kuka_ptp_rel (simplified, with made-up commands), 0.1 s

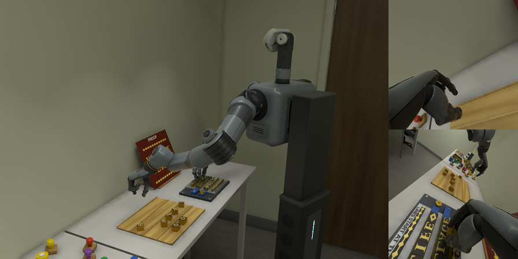R joints 85 22 -127 78 -1 19 76, 447 97 872, -1 -1 -100, -19 98 -1, 15, tips 16 29 123, 25 59 124, 6 62 124, -14 43 56. L joints -44 63 5 118 14 -45 73, 366 530 934, 3 1 -100, -79 -61 -4, 16, tips 16 -24 123, 25 -68 125, 6 -44 75, -13 -40 66. Torso joints 788. Base. Camera -854 1256 1613, 73 -62 -27, -64 -77 2

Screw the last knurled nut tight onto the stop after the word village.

R: PTP_REL {A1 0.44, A2 -3.64, A3 -0.26, A4 -2.13, A5 0.17, A6 0.98, A7 0.34}
R: GRIP(0.6)
L: GRIP(16.0)
